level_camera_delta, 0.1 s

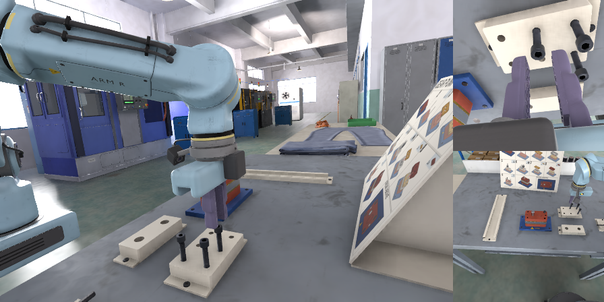R -23 156 341, 0 100 0, -45 0 -89, 19. Camera 237, -1 18 98, 100 8 0

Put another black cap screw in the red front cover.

R500508500
